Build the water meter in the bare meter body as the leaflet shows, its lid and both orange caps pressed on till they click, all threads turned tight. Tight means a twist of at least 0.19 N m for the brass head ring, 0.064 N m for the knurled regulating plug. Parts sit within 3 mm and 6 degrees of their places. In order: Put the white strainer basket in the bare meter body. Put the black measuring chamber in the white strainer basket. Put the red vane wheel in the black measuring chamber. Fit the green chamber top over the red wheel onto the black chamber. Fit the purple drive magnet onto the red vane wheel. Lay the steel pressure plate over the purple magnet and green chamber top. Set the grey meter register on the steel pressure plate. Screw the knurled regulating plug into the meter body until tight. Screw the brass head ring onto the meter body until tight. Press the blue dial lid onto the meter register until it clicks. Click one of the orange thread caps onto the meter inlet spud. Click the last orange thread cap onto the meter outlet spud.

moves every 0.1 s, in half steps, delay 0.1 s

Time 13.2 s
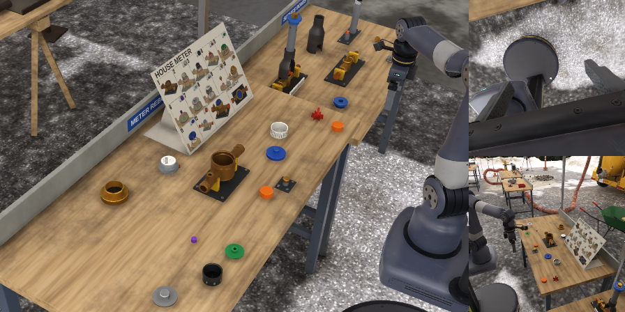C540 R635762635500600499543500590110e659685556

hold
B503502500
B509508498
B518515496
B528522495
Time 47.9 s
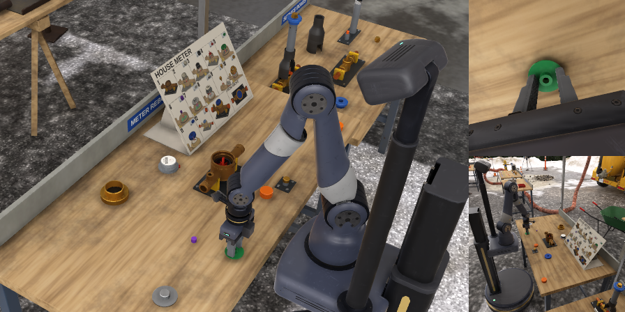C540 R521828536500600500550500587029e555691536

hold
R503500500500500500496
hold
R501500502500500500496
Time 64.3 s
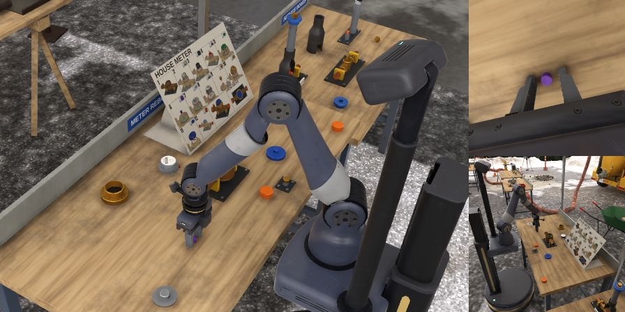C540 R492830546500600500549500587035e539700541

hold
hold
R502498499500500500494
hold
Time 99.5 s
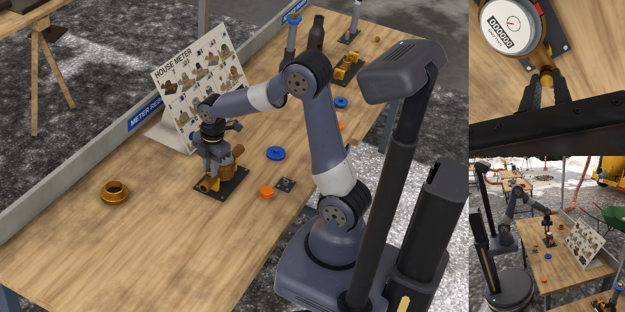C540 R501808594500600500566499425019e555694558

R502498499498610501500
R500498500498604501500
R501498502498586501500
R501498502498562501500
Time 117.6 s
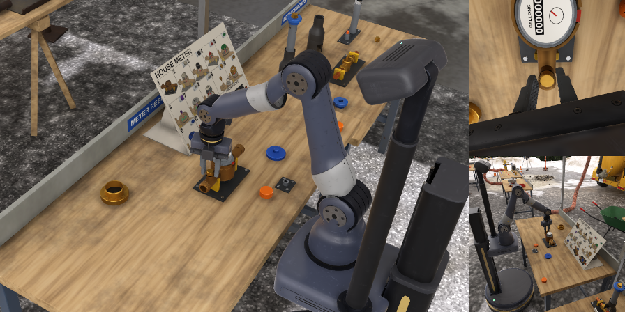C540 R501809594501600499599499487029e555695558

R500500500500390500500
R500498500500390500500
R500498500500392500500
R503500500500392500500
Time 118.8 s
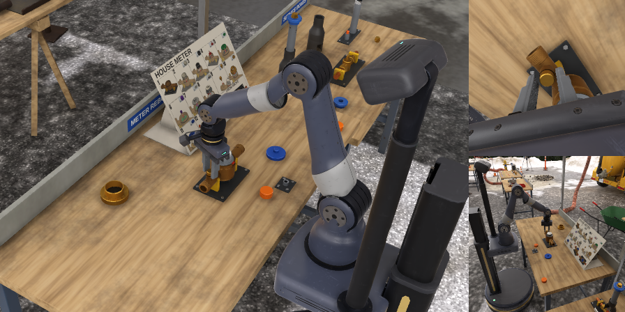C540 R501809594500600499429501571029e555694558

R502498499503390500500
R502498499502392499500
R501498502500392500500
R501500502500392500500
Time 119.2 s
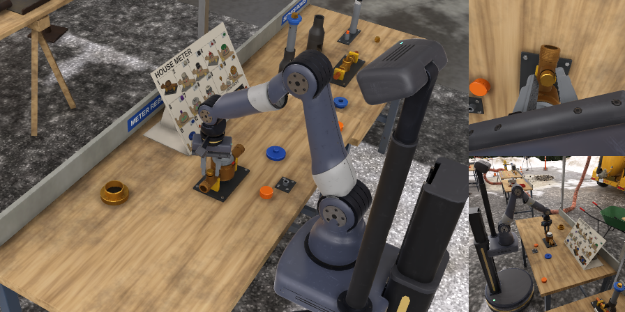C540 R501809593500600500400500496029e555694558

R502500499500410500500
R502500499500430500500
R503498500501460502500
hold
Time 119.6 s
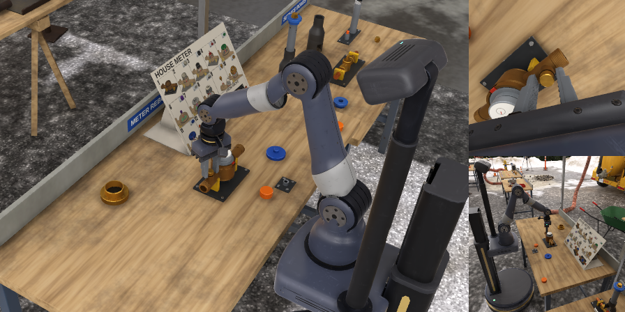C540 R501809593500600499426500433029e555695558

R500500500
R500500500
R500498500500500500471
hold
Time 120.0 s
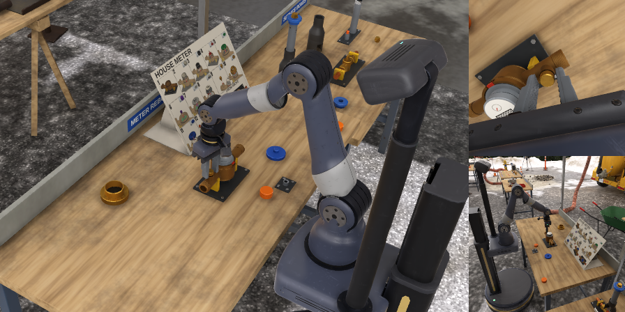C540 R501809594500600500430500429029e555694558

hold
R503500500
R503500500498506501500
R503500500498528501500
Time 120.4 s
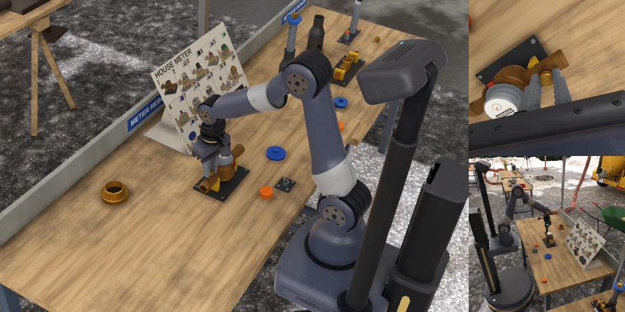C540 R501808594500600500430500429019e555694558

R503500500499554498500
R503500500499582498500
R503500500500602500500
R503500500500608500500
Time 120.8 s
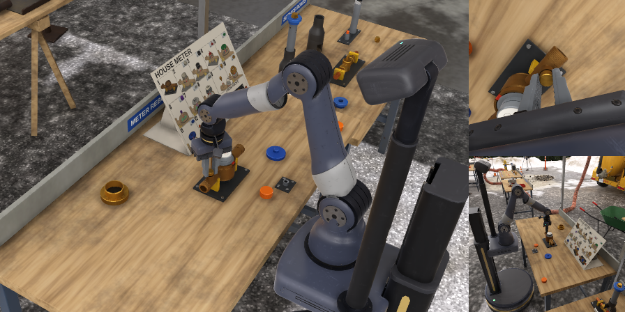C540 R501809594500600500408500461019e555694558

R503500500498608501500
R503500500498608501500
R503500500497610500500
R503500500498608501500
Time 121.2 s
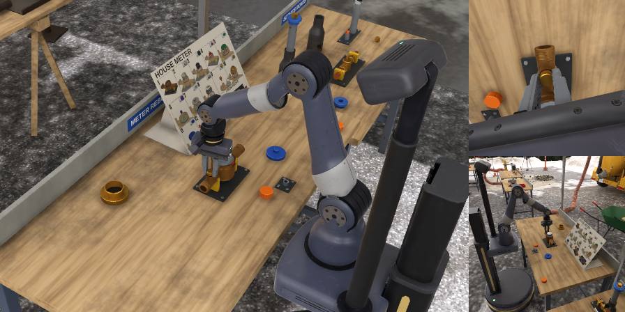C540 R501809594500600500409500541019e555694558

R503500500500608500500
R503500500499608498500
R503500500500608500500
R503500500500608500500
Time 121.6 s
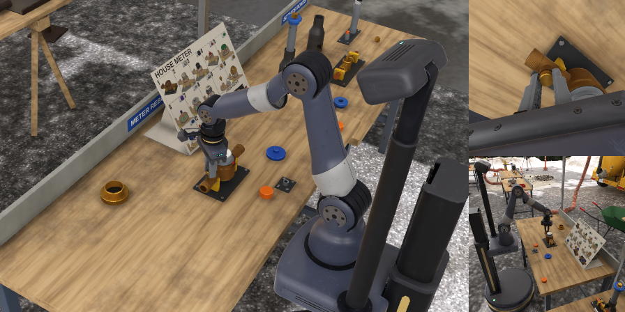C540 R501809593500600500469500595019e555694558

R501500502497610500500
R501500502497612500500
R501500502500610500500
R501500502500608500500
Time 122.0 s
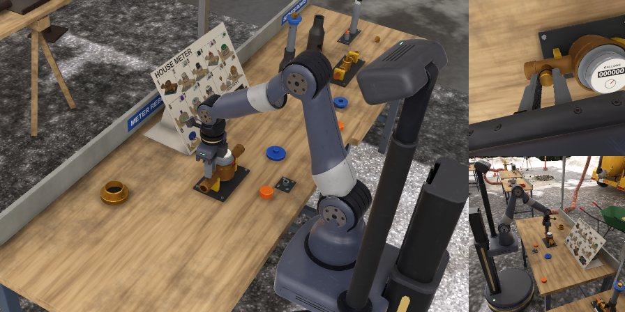C540 R501809593500600500549500587019e555694558

R503500500498610501500
R503500500500608500500
R503500500500608500500
R503500500498610501500
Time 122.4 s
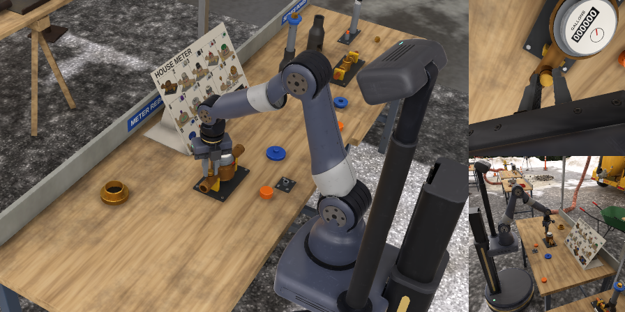C540 R501809593501600500597499523019e555694558

R503500500498608501500
R503500500498610501500
R503500500499608498500
R503500500499608498500
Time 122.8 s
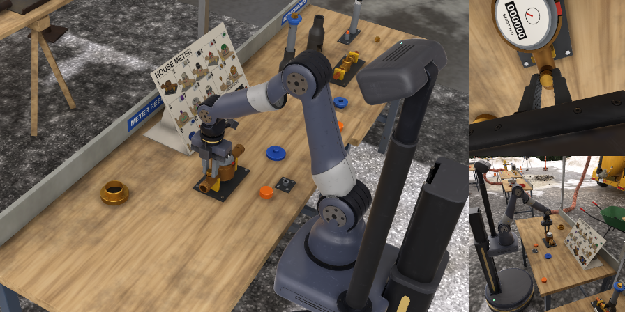C540 R501809593500600499582500443019e555694558

R503500500498608501500
R503500500498610501500
R503500500499608498500
R503500500499590498500
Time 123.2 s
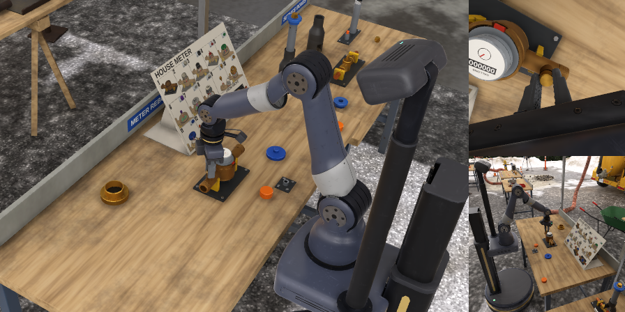C540 R501809593500600499514499401019e555694558

R503500500500568500500
R503500500500538500500
R503500500497512500500
hold
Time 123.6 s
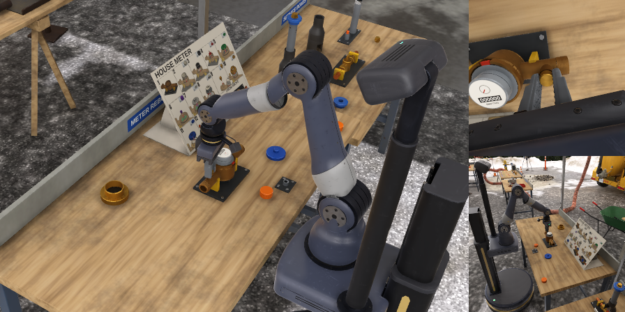C540 R501809593500600500463500407019e555694558

R503500500500500500500
hold
hold
R503500500500498500510
hold
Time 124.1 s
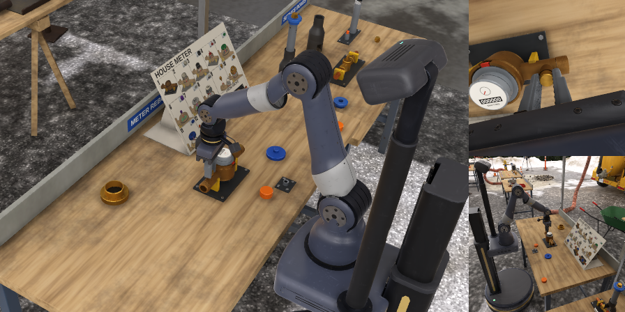C540 R501809593500600499461499408019e555694558

hold
hold
R500500500500496500500
R500500500500474500500
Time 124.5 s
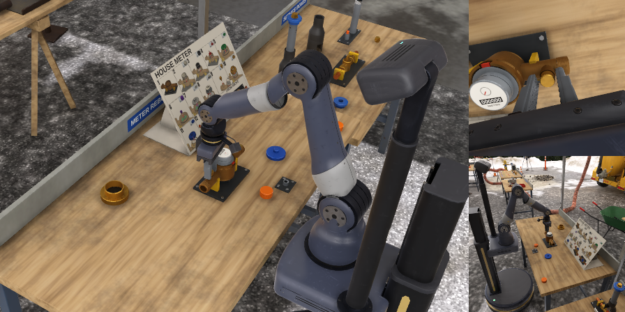C540 R501809594500600499462499407029e555695559

R502498499500448500500
R502498499500422500500
R501498502500402500500
R501500502500392500500
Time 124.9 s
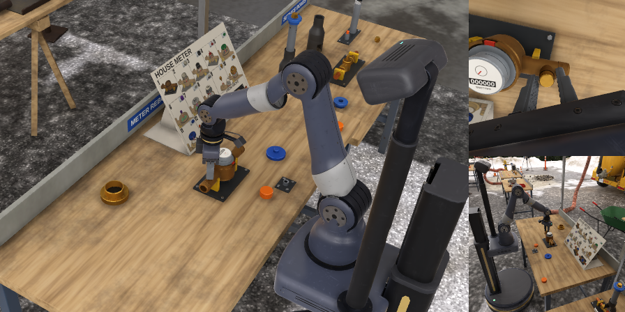C540 R501809593500600499507499400029e555695559

R503500500500390500500
R502498499501392502500
R502498499501392502500
R502500499500390500500
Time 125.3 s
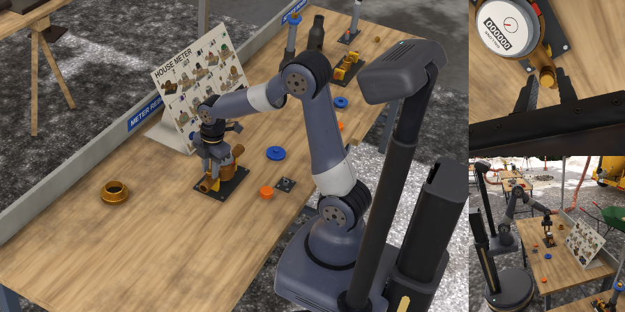C540 R501809593500600500578500438029e555695559

R501500502500390500500
R501498502500390500500
R502498499500394500500
R502498499500412500500
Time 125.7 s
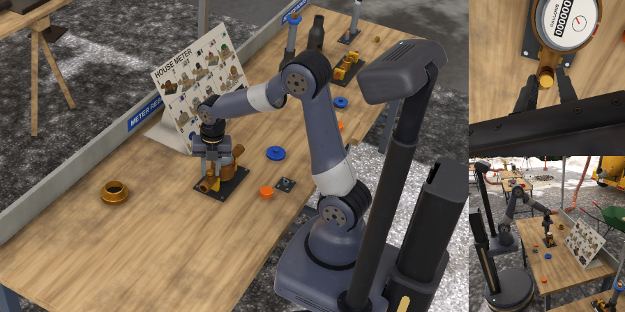C540 R501809594501600499599499516029e555695559

R501500502500434500500
R501500502500464500500
hold
hold
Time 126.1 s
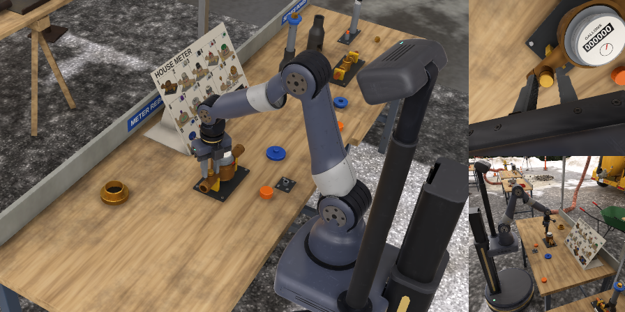C540 R501809594501600499584500554029e555695559

R502498499500500500471
hold
hold
hold
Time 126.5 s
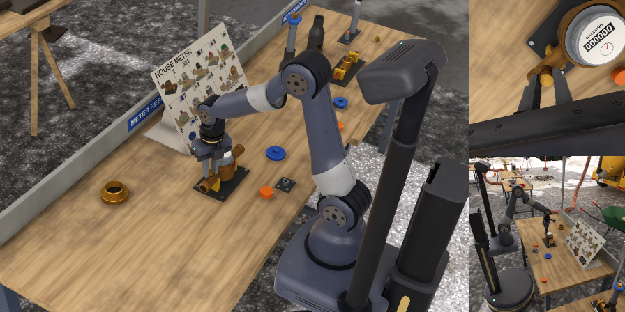C540 R501809593501600500584500554020e555695558

R503500500500504500500
R503500500500526500500
R503500500500552500500
R503500500500580500500
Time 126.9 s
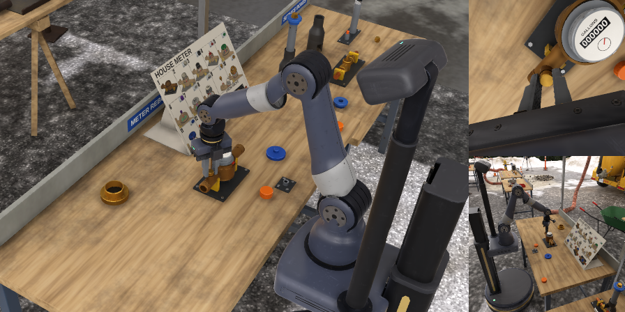C540 R501809593501600499591500542019e555695558

R503500500500600500500
R503500500500608500500
R503500500500608500500
R503500500500610500500
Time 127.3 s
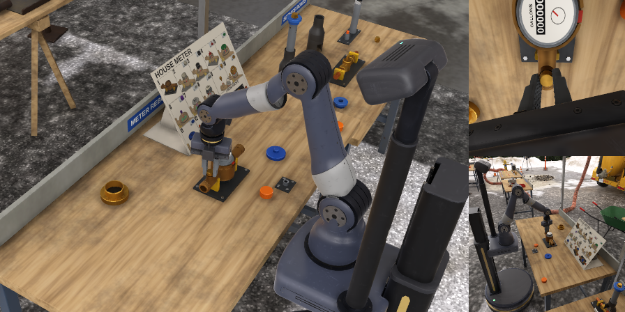C540 R501809593501600499595499469019e555695559

R503500500500608500500
R503500500498608501500
R503500500498606501500
R503500500500588500500
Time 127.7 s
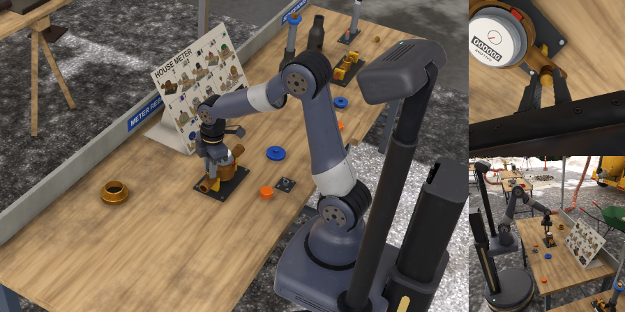C540 R501809594500600499542499409020e555695559

R500500500499568498500
R500500500500540500500
R500500500500514500500
hold
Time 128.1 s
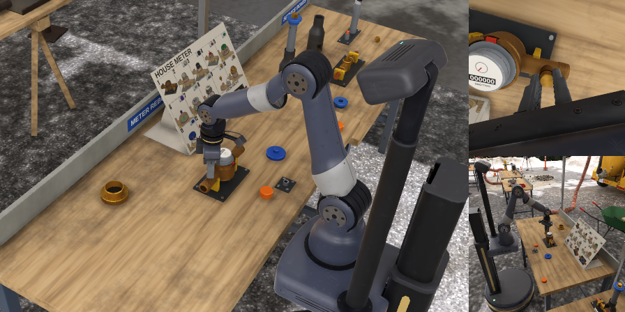C540 R501809593500600499503499400019e555695559

hold
R501500502500500500510
hold
hold
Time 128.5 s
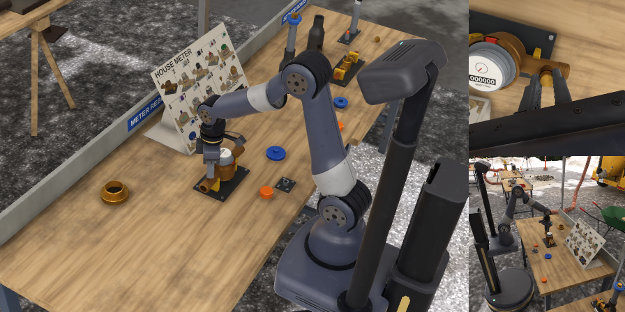C540 R501809594500600499502499400024e555695559

hold
R502498499
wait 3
R502474499
R497452500500498500500
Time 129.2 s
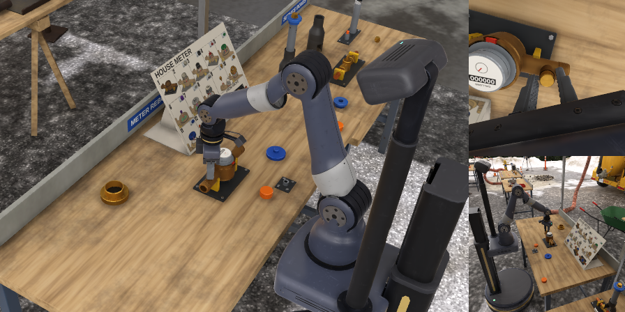C540 R501808593501600499502499400029e555695559

R476448499500486500500
R451458496500474500540
R435480496500466500540
R429500496500462500540
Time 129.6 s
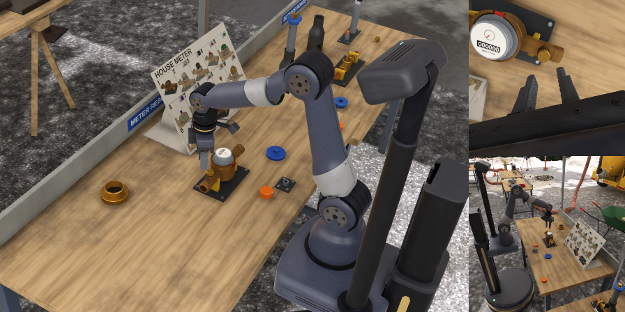C540 R493798593500600499516499401036e556694556

R429510496500462500539
R429512496500462500500
R431510497501464502500
R429510496500462503500
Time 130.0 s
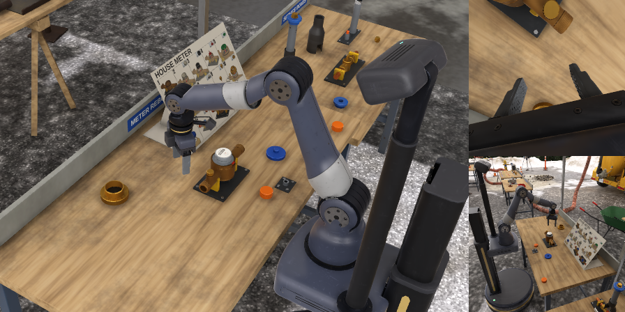C540 R477801592501600500544499410072e545700559

R429510496498462501500
R429510496500462500500
R431510497501462502500
R429510496501462502500
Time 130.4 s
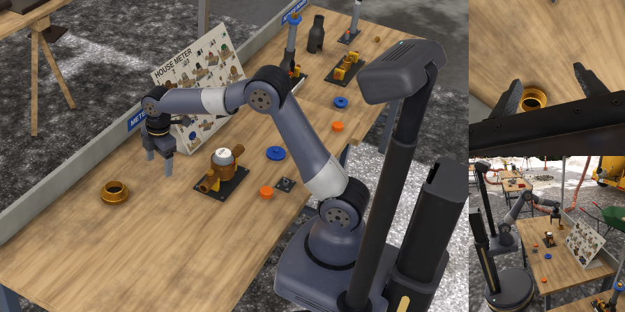C540 R461803591501600500568499426080e533708561

R429510496500462500500
R429510496500462500500
R432510496501464502500
R432510496500464503500
